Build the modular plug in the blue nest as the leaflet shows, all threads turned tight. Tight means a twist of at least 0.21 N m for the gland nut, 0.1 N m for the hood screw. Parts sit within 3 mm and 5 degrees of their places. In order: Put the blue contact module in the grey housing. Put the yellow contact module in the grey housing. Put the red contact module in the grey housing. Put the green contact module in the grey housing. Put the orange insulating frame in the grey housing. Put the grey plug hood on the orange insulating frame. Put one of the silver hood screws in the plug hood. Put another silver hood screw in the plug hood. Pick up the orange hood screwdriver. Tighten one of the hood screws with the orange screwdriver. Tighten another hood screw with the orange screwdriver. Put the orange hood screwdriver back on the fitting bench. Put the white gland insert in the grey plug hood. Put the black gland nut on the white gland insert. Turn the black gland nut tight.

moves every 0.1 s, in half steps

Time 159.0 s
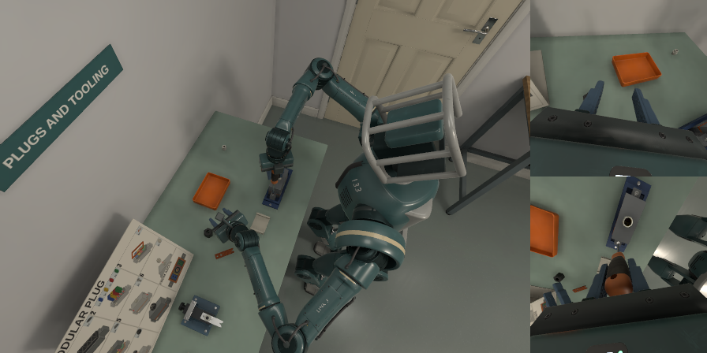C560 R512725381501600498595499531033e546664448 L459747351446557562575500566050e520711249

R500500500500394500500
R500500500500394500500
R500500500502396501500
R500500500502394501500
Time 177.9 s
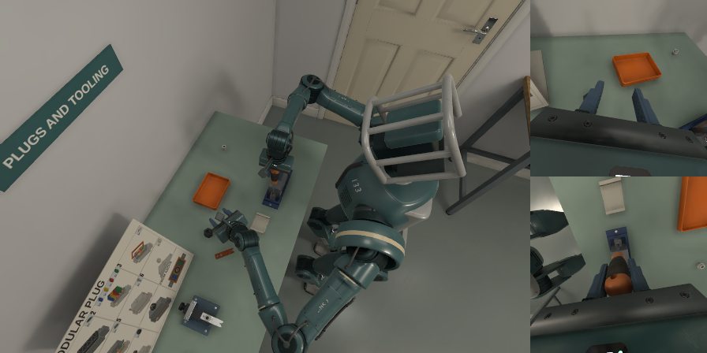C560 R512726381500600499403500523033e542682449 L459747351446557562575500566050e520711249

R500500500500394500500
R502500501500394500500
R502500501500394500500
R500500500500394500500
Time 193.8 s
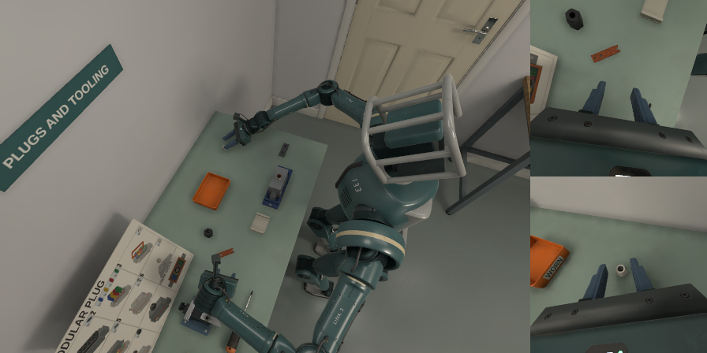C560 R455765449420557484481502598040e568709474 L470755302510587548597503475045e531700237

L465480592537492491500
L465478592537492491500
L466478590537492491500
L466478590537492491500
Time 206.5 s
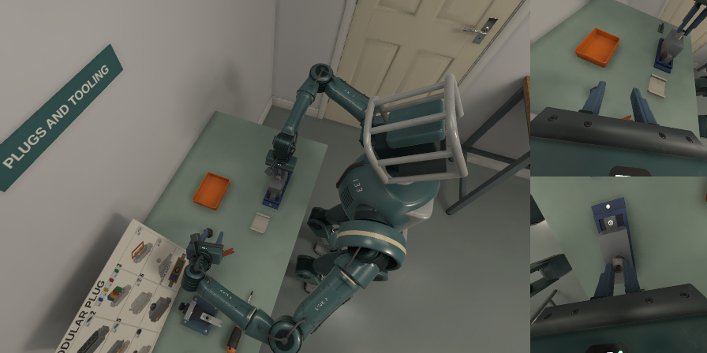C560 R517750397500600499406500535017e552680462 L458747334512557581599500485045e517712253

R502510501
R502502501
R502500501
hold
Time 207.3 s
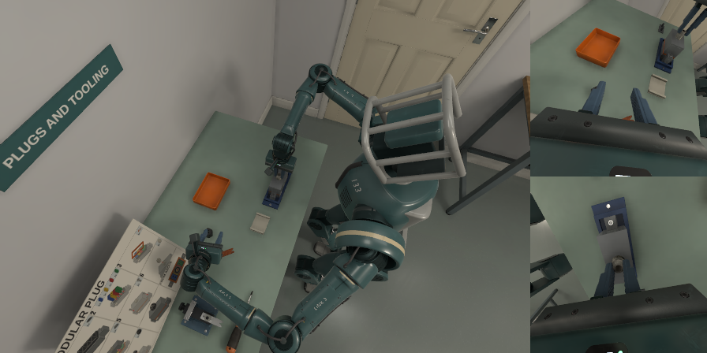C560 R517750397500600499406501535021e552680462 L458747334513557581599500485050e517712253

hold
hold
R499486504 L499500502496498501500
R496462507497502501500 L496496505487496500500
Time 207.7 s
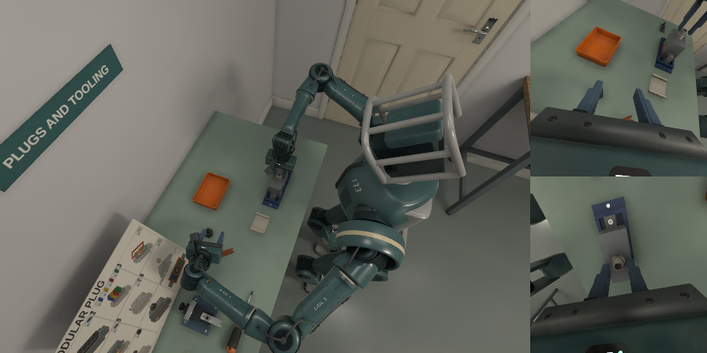C560 R517748397500600499407501535030e552680462 L458747334512559580599500486055e517712253

R488458517488502504500 L493502508478494501500
R478476535476502509500 L489518513470494501500
R470494547468504513500 L487528515464492501500
R467500550468506515500 L485530514462490500500
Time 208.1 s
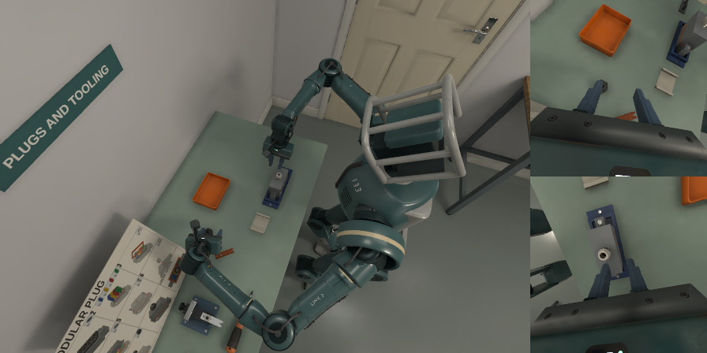C560 R512743405492598481407500538030e562681472 L455751337508576565600498491055e513710256

R465498548467506517500 L485530512462490500500
R465498548467504517500 L484530511462492500500
R467498548468504515500 L485528512462492500500
R467498548468504515500 L485526512461492502500
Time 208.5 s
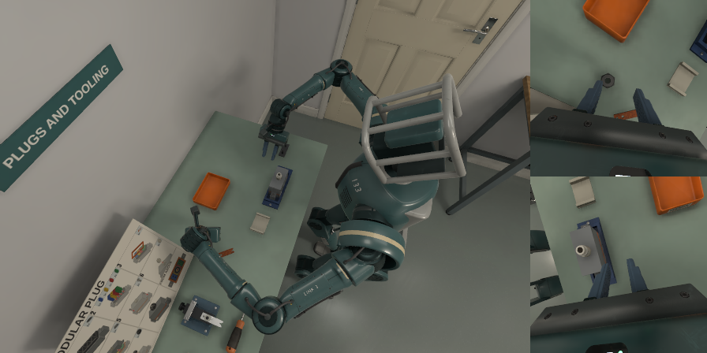C560 R505742416480589459409499541030e576689481 L452757339504591541600496498055e506707265

R467498548468504515500 L486526510461492502500
R467496548468504515500 L486526510464490501500
R467494550468506515500 L486526510464490501500
R466494552468506515500 L486526510461492502500
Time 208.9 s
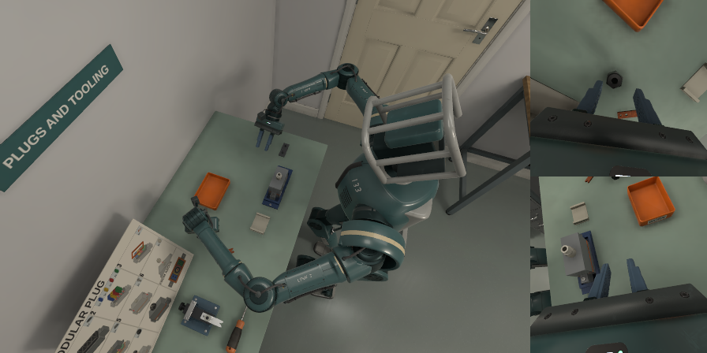C560 R498741427469574440411499545030e585696484 L449763342501599515600498506055e501705276

R467500548468504515500e518526504 L489526509468494502500
R470508545470504513500 L494530506478496501500
R479522533478504510500 L495526503489496501500
R491536516490502505500 L497514501
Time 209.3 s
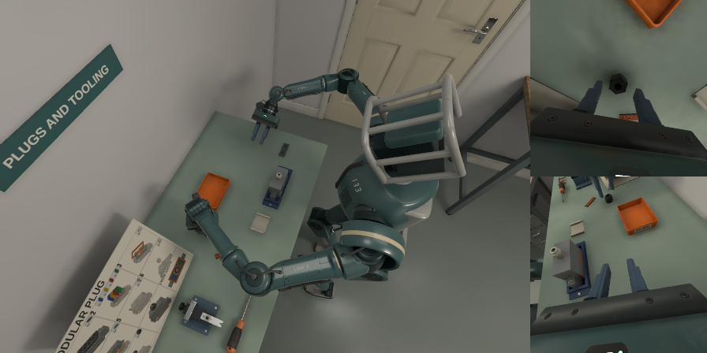C560 R492744436461558428412501548030e587702484 L448768343500600500600500509055e498705286

R497534501 L500504500500500500500
R501518498
hold
R500500500
hold
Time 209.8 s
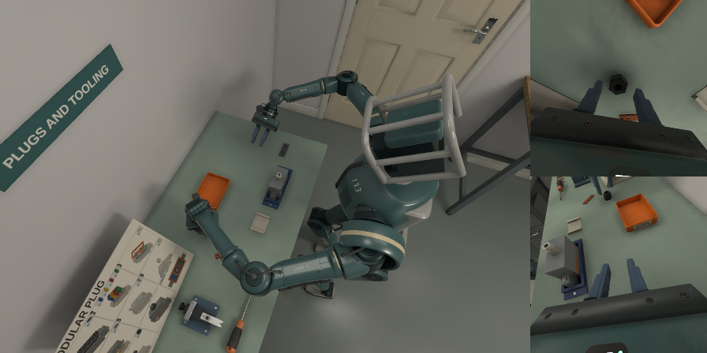C560 R492747436461558428412500548030e587704484 L448768343500600501600500509055e498706286

hold
L500516500
L500530500498500499500
L500536500
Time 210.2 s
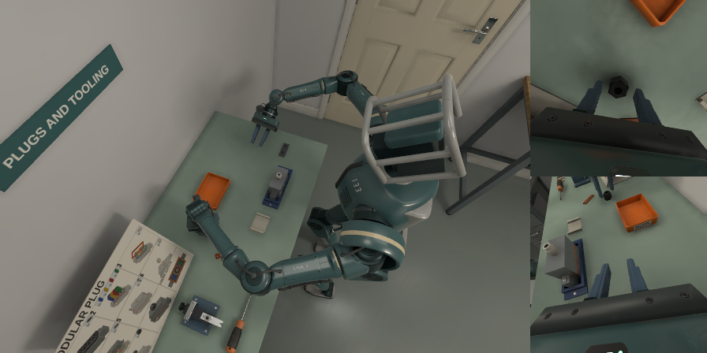C560 R492747436461558428412500548030e587704484 L448772343501600500600499509055e498707287

L500532500
L500520500
hold
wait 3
L500500500500500500460
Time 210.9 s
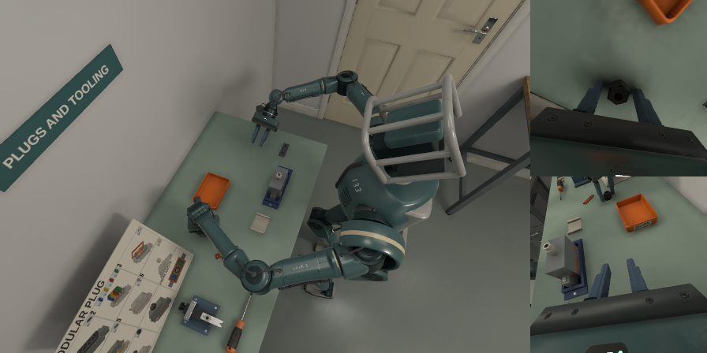C560 R492747436461558428412500548030e587704484 L448776343501600500600499509055e498709288

L500500500500500500460
L500500500500500500460
L500500500500500500460
L500500500500500500465
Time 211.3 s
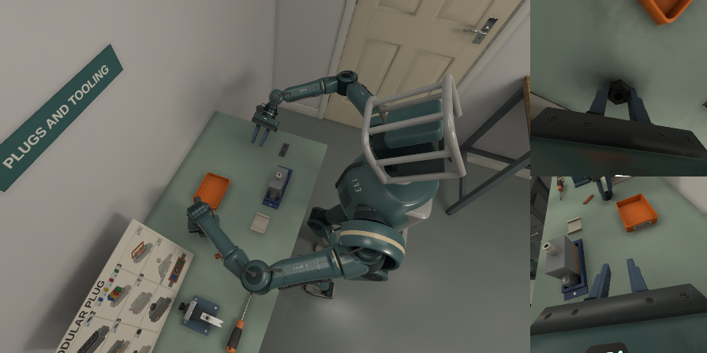C560 R492747436461558428412500548030e587704484 L448776343501600500600499509031e498709288

hold
L500494500
L500470500
L500442500
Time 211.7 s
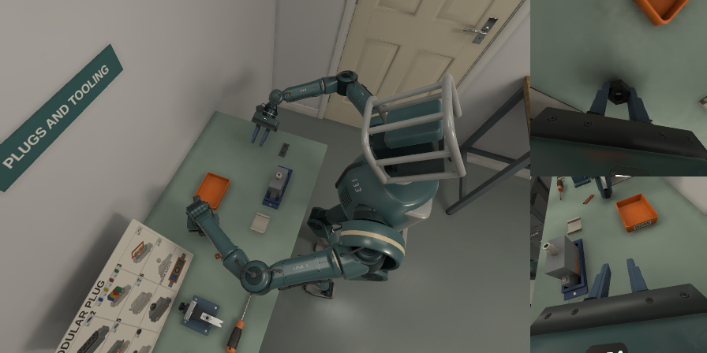C560 R492747436461558428412500548030e587704484 L448772343501600500600500509031e498708287

L502416501
L503402499
L504396501
L510402508500498500500
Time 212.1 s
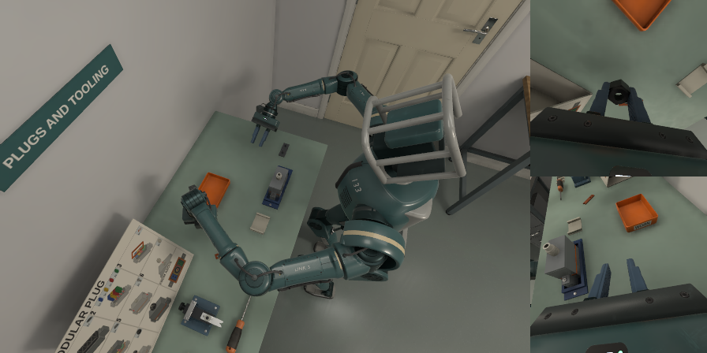C560 R492747436461558428412500548030e587704484 L448751343500600500600500509031e497699285

L534422526498492499500e497462501
L557446544498488499500e499474504
L574474558500484500500e496488511
L578492564501480498500
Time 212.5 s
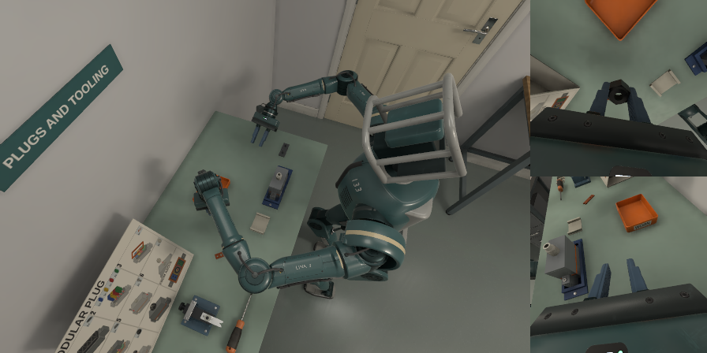C560 R492747436461558428412500548030e587704484 L461741353500600500598500519031e497693286

L582502565501480498500
L582502565501480498500
L582502565501480498500
L582502565500480500500
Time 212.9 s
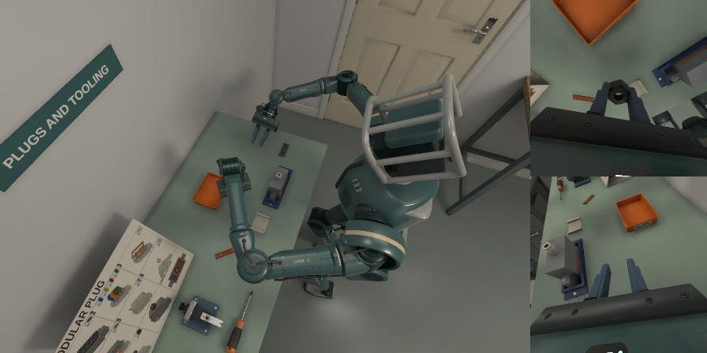C560 R492747436461558428412500548030e587704484 L479741367501600500594499534031e496694292

L582502565500480500500
L580502564500480500500
L580500564501480498500
L580500564500480500500
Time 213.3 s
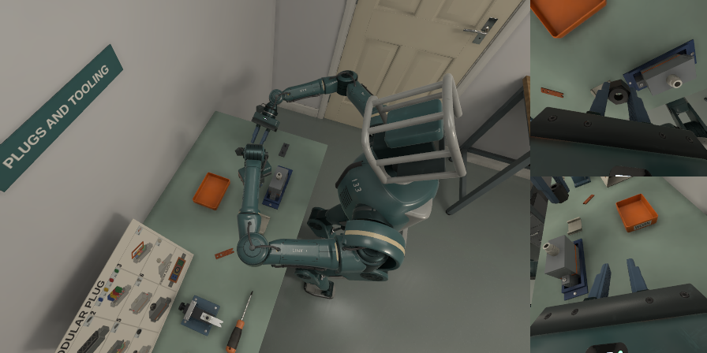C560 R492747436461558428412500548030e587704484 L496741381501600500588499547031e495695304

L580500564500480500500
L580502564502480501500
L580502564502480501500
L573506560500482500500
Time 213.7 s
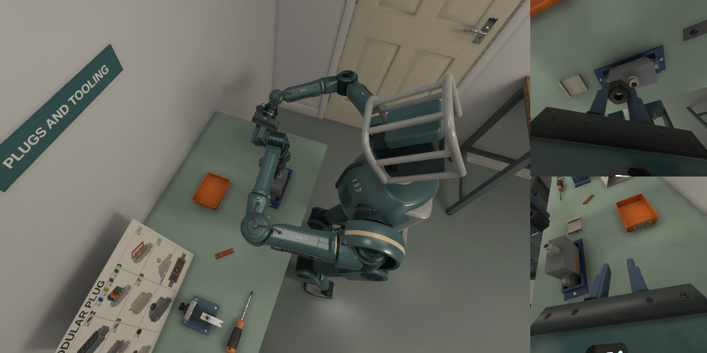C560 R492747436461558428412500548030e587704484 L514741394500600501580500559031e497696319

L548522541500488500500
L522536518
L505526504503498499500
hold
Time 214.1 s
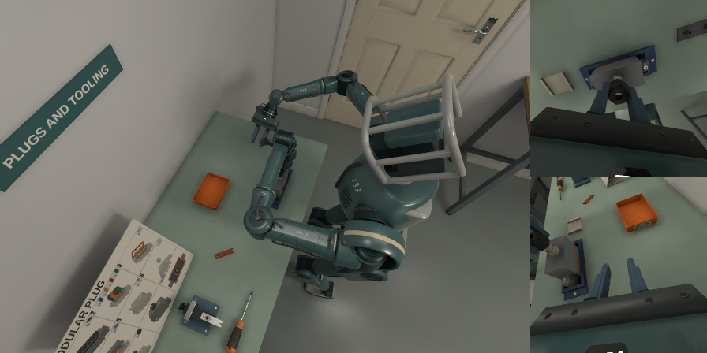C560 R492747436461558428412500548030e587704484 L519746398500600501578499563031e499698325

L500500500
hold
L498502499
L498512499
L499520497498502499500
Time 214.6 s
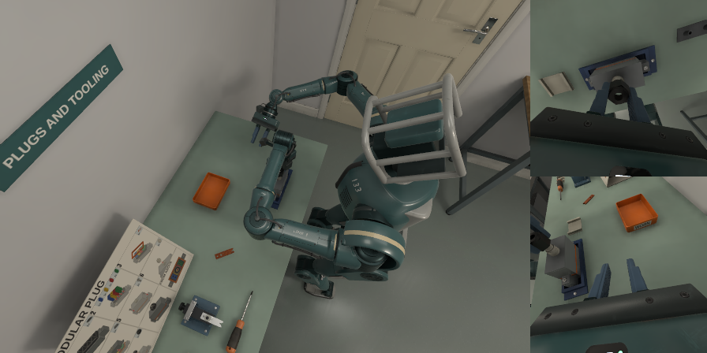C560 R492747436461558428412500548030e587704484 L519747398501600501578499563031e499699325

L499522497
L500520500
L500518500
L500516500
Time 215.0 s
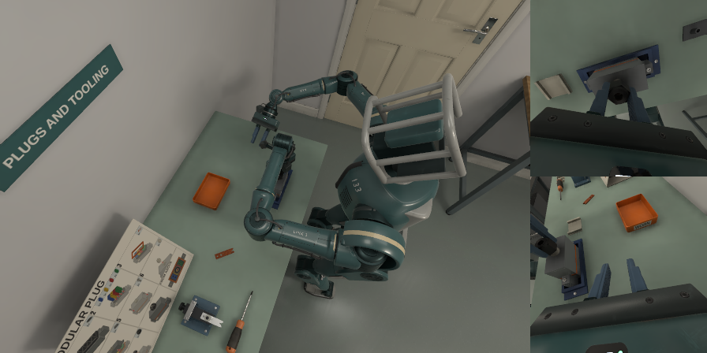C560 R492747436461558428412500548030e587704484 L519752398501600501578499562031e499701325

hold
hold
L500502500
hold
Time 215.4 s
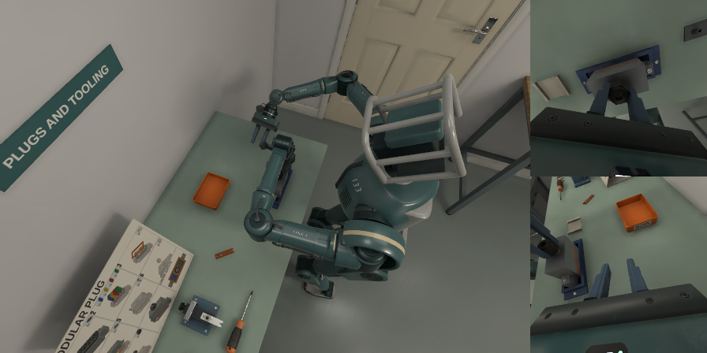C560 R492747436461558428412500548030e587704484 L519753398501600501578499562031e499701324

L500502500500506500500
L500502500500542500500
L500502500500582500500
L500502500500602500500
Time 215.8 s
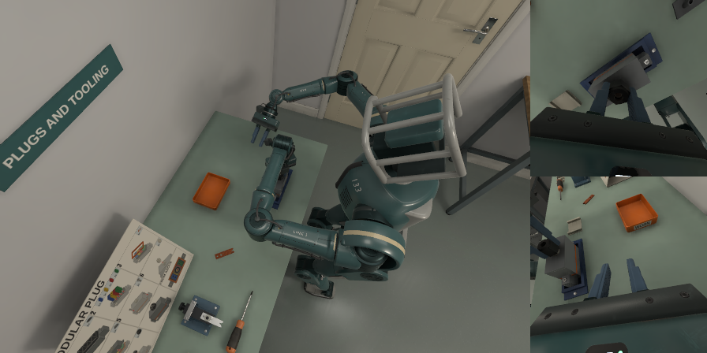C560 R492747436461558428412500548030e587704484 L519753398501600501596499527031e499701324

L500502500500606500500
L500502500500604500500
L500502500500604500500
L500502500500604500500
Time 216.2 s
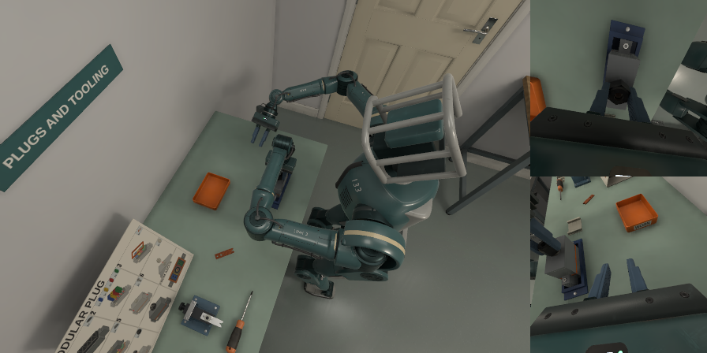C560 R492747436461558428412500548030e587704484 L519753398501600501588500452031e499699324

L500502500500604500500
L500502500500604500500
L500502500500604500500
L500502500500604500500
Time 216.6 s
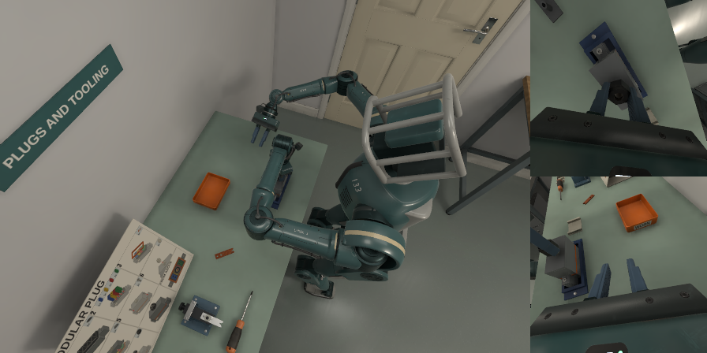C560 R492747436461558428412500548030e587704484 L519753398501600501529500404031e498697324

L500502500500604500500
L499502502500604500500
L499502502500604500500
L500502500500604500500
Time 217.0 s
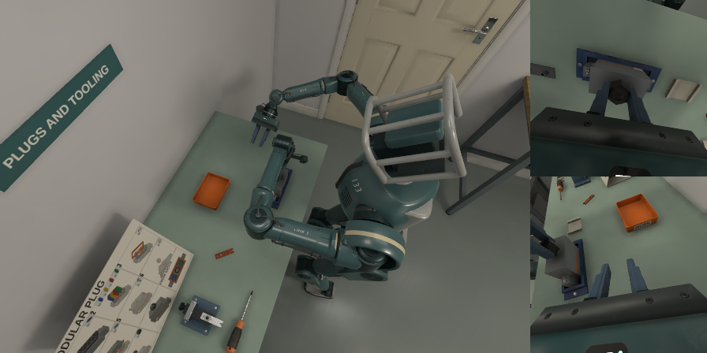C560 R492747436461558428412500548030e587704484 L519753398501600500454501411031e498696325

L500502500500606500500
L500502500500606500500
L500502500500604500500
L500502500500604500500
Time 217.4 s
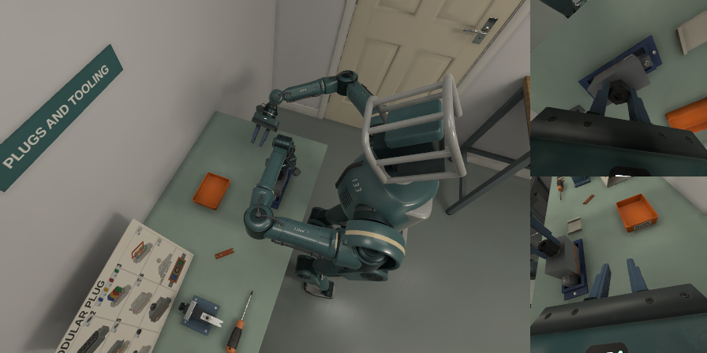C560 R492747436461558428412500548030e587704484 L519753398500600500405501468031e498695325

L500502500500596500500
L500502500500562500500
hold
hold
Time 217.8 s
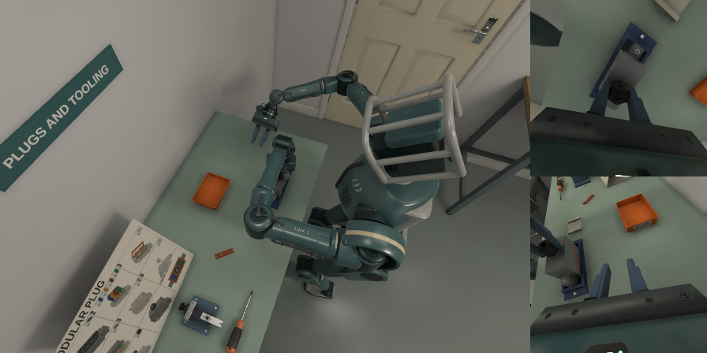C560 R492747436461558428412500548030e587704484 L519753398500600501400500505031e498695325

hold
L500502500500500500513
hold
hold
hold
